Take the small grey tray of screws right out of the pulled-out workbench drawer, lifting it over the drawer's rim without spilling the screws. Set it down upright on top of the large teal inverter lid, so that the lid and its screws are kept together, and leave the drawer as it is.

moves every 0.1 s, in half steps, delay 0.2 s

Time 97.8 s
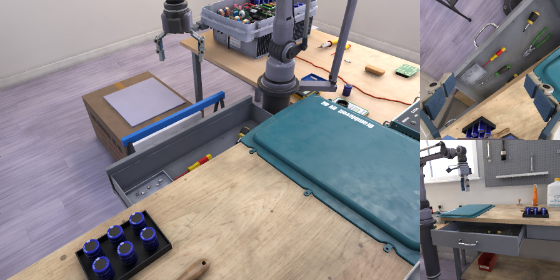C541 R478607461499600500599501488106

hold
R492508490500502500500
R480522472500508500500
R469540453500514500500
R458554436500522500500
R452562427500528500500
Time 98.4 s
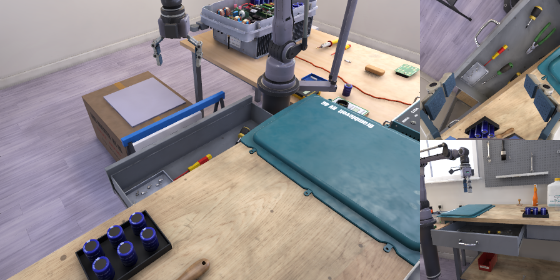C541 R474612456499600500599501483106

R451564429500532500500
R453564433500534500500
R456562437500536500500
R457564438500536500500
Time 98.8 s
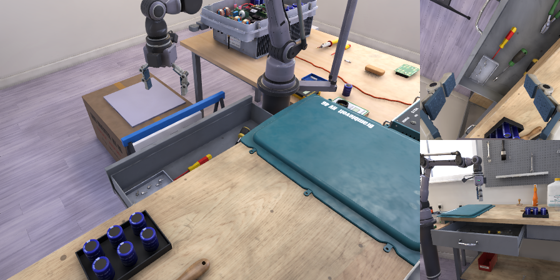C541 R463627438500600501590501457106

R459568439498534499500
R459572439497534501500
R459578439499534502500
R461584443500532500500
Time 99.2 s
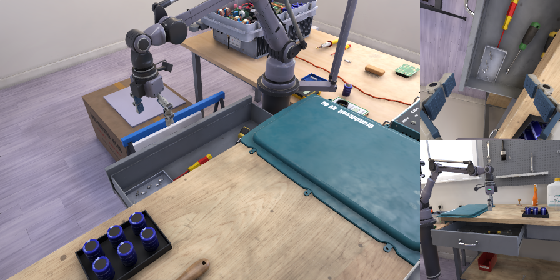C541 R455640426500600500578500437106

R465588448500528500500
R471590457500518500500
R477590466500508500500
R486578478
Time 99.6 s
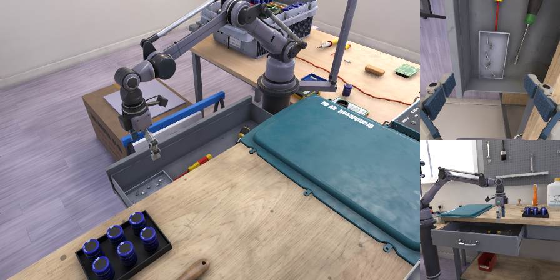C541 R447659414500600500563500422106

R492560490
R498536496499500502500
hold
R500502500
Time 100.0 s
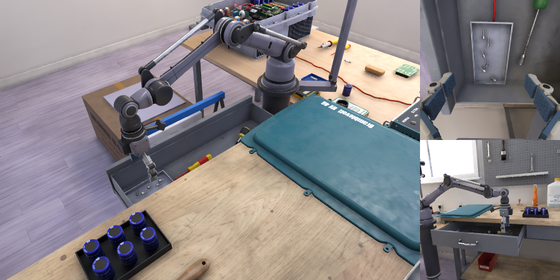C541 R445673411500600500562500422106

hold
hold
R501514498
R502538497
R505558496
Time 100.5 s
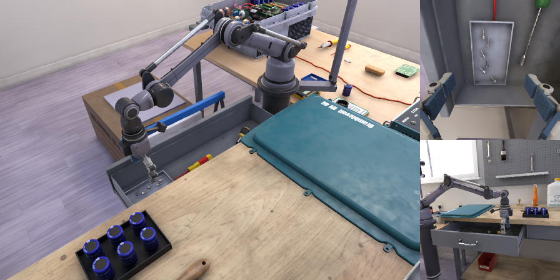C541 R445674411500600500562500422106

R504570498
R501570498
R500562500
R500548500
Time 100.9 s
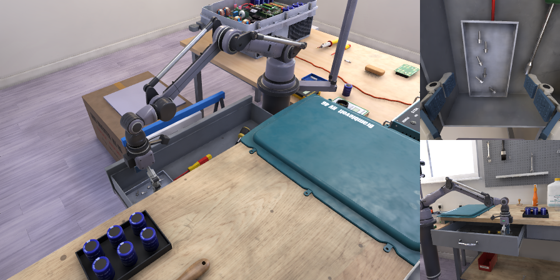C541 R446690410500600500562500422106

R500536500
R500522500
R500508500
hold
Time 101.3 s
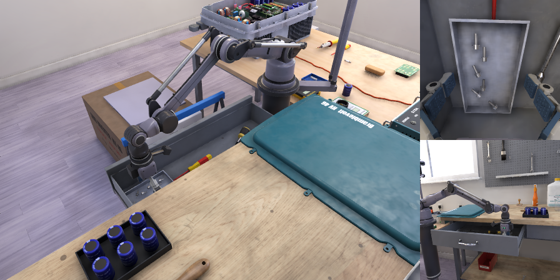C541 R446697410500600500562500422106

hold
R500500500500502500480
hold
hold
hold
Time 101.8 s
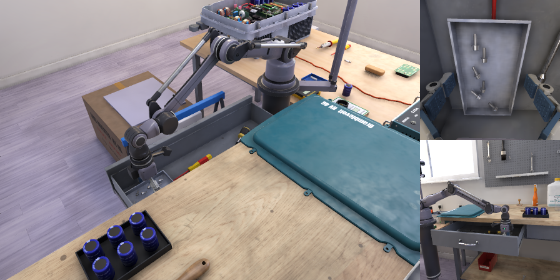C541 R446697410500600500562500421090

R500496500
R500484500500500500496
R500466500
R502444501
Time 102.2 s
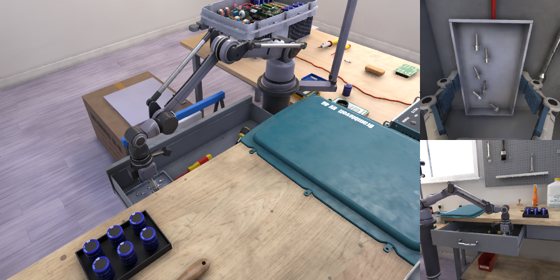C541 R446696410500600500562500421089

R504426501
R506412502
R509402501
R515400503
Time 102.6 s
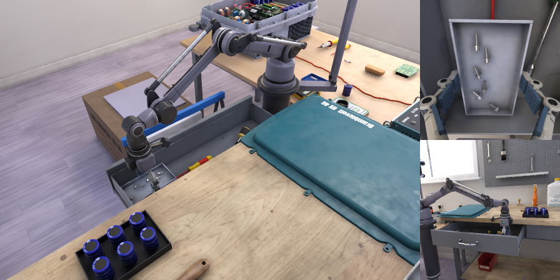C541 R446683411500600500562500421089

R522402503
R528406504
R534410506
R536428507
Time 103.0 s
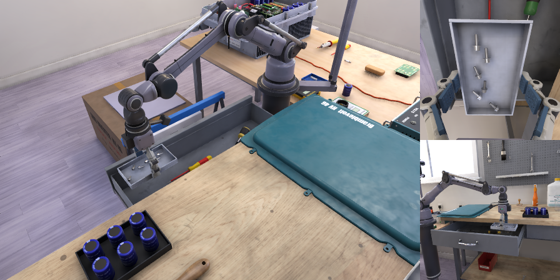C541 R450661411500600500562500421089

R531452504
R518474502
R506492502
hold
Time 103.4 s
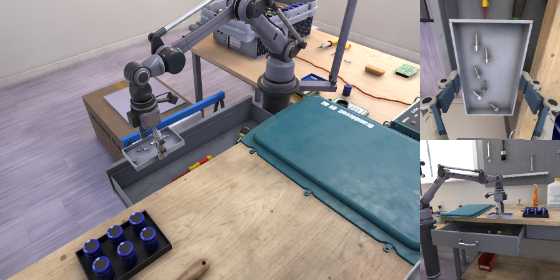C541 R457647413500600500562500421089

hold
R520496499
R544490498
R570486496
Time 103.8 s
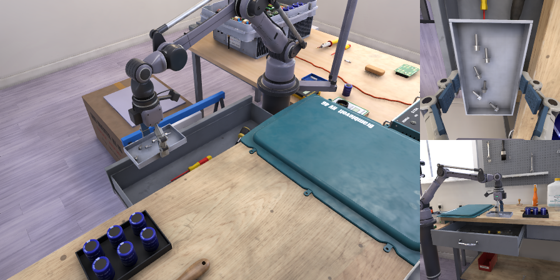C541 R459647413500600500562500421089

R587484496
R601484493
R605486493
R607488494
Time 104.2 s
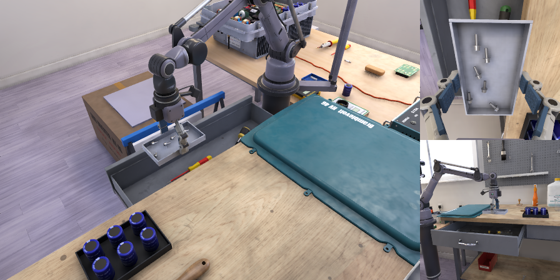C541 R478644412499600500562500421089

R609490496
R610492494500498500500
R607492494
R609492496
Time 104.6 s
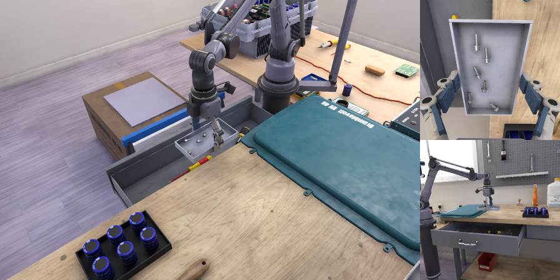C541 R502642412499600500562500422089

R609494496
R609496496500500500500
R609496496
R610494494
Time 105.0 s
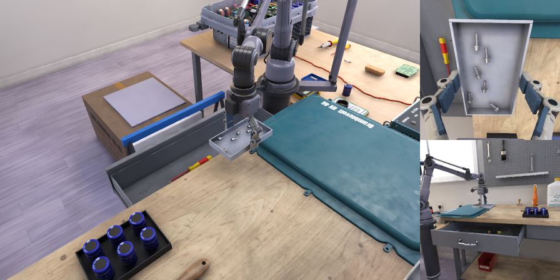C541 R525641411498600499562501422089

R610496494498500499500
R609498496
R609500496
R609500496
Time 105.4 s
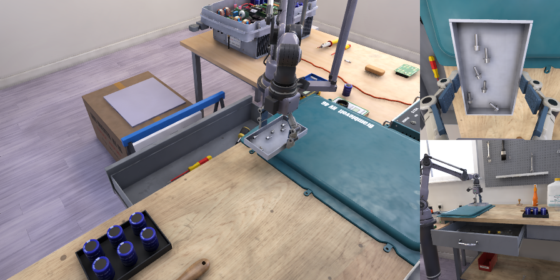C541 R552640411498600498562500422089

R611502495
R609506496500500500500
R606512496
R596518497
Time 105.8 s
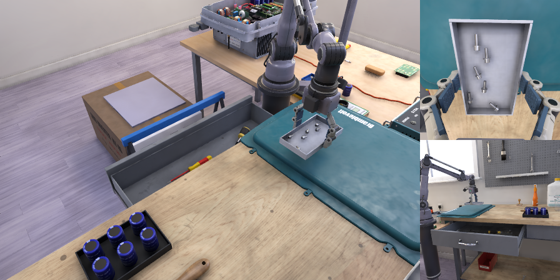C541 R574641410498600498562500422089

R583526498
R562536498501500498500
R538542497
R518538498
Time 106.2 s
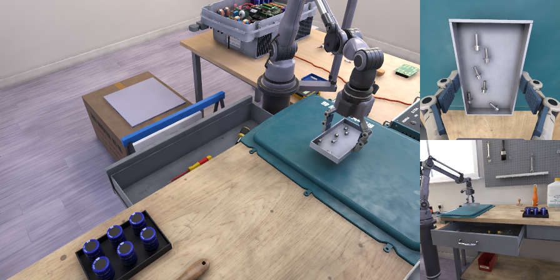C541 R592648410498600499562500421089

R506532499
R500522500
R500514500
hold
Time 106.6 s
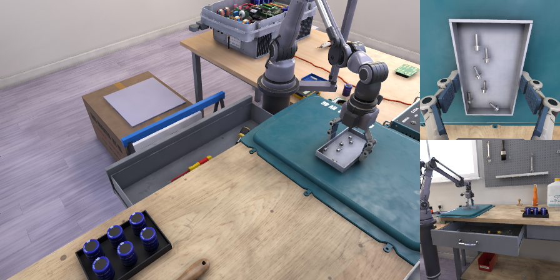C541 R594654410498600499562500421089

R500502500500500500505
hold
hold
hold
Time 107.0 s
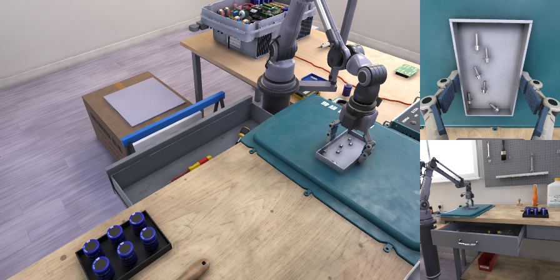C541 R594655410499600498562500422089

hold
R498502499502500501517
hold
hold
R500502500500500500500
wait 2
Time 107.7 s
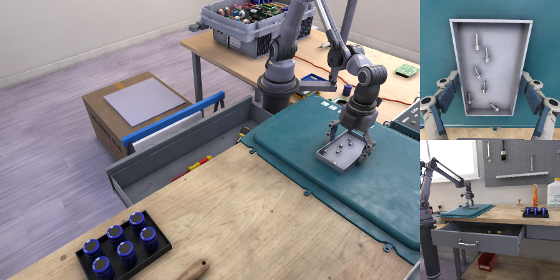C541 R594655410498600498562500422104

R500490500
R499472502
R499450502
R500432500
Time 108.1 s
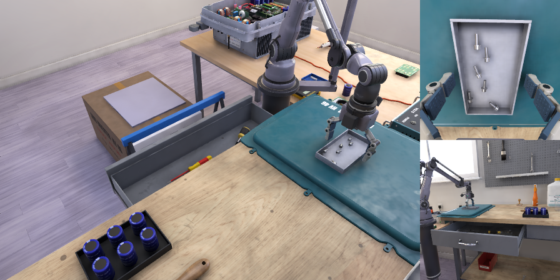C541 R594652410498600498562500422106

R500418500
R500416500
R499422502
R499438502
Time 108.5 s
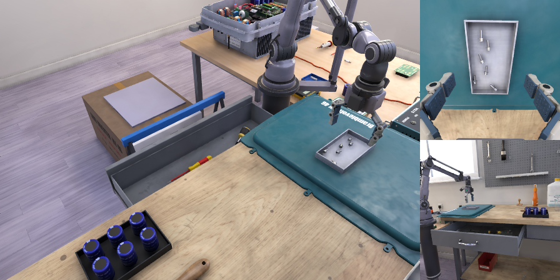C541 R594633410498600499562500422106

R500458500
R500482500
hold
hold
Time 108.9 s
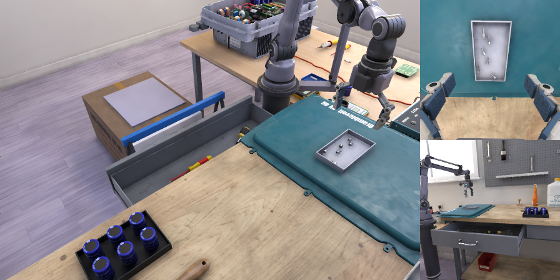C541 R594626410498600499562500422106

hold
hold
hold
hold
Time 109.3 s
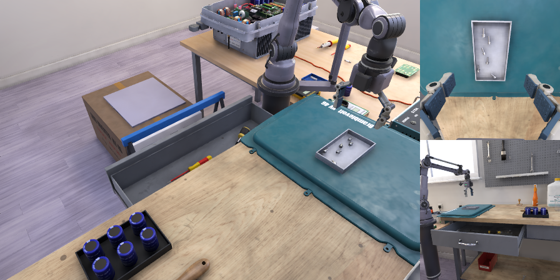C541 R594626410498600498562500422106

hold
hold
hold
hold
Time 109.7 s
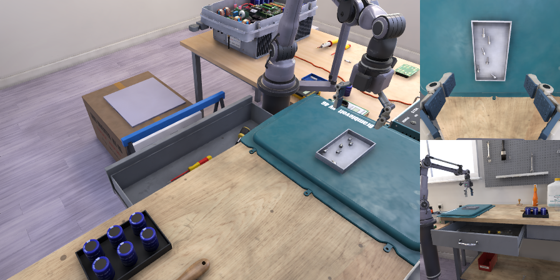C541 R594626410498600498562500422106

done
